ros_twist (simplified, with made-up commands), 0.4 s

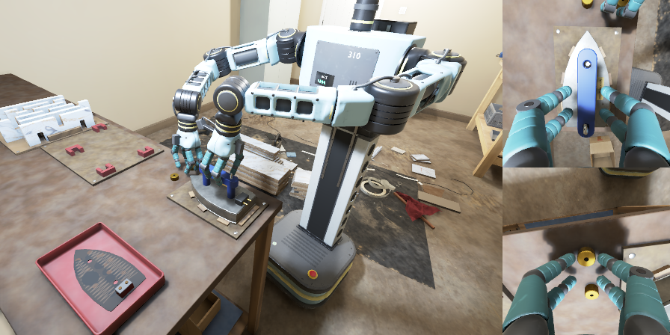R 517 -270 12, 13 0 -99, -6 100 -1, 30, tips 19 -22 131, 19 23 131, -19 23 131, -19 -23 131. L 535 -62 105, 3 -16 -99, -98 -20 0, 39, tips 19 28 131, 19 -28 131, -19 -28 131, -19 28 131. Base. Camera 866 359 491, -60 -57 -57, -71 70 5

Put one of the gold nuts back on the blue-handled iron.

right_twist: {linear: {x: -0.002, y: 0.000, z: -0.001}, angular: {x: 0.00, y: 0.01, z: 0.00}}
right_gripper: {position: 0.000}
right_thumb: {thumb_x: 0.000, thumb_y: 0.037, thumb_z: -0.015}
right_index: {index_x: 0.000, index_y: -0.057, index_z: -0.026}
right_middle: {middle_x: 0.000, middle_y: -0.058, middle_z: -0.026}
right_ring: {ring_x: 0.000, ring_y: 0.058, ring_z: -0.026}
left_twist: {linear: {x: 0.016, y: 0.129, z: 0.101}, angular: {x: -0.32, y: -0.24, z: 0.41}}
left_gripper: {position: 0.039}
left_thumb: {thumb_x: 0.000, thumb_y: 0.000, thumb_z: 0.000}
left_index: {index_x: 0.000, index_y: 0.000, index_z: 0.000}
left_middle: {middle_x: 0.000, middle_y: 0.000, middle_z: 0.000}
left_ring: {ring_x: 0.000, ring_y: 0.000, ring_z: 0.000}
cmd_vel: {linear: {x: 0.000, y: 0.000}, angular: {z: 0.000}}
